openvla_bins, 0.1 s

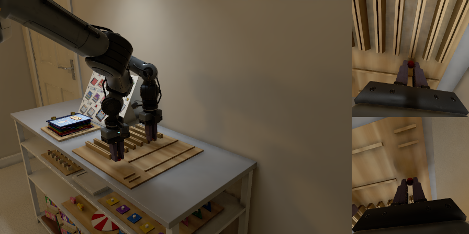R -221 150 1076, 2 94 35, -73 25 -63, 17. L -108 89 1255, 1 94 34, 71 -25 66, 17. Base. Camera 555, -1 -94 -34

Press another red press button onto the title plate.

137 124 121 127 135 131 34 125 121 124 128 131 129 33 128 128 128
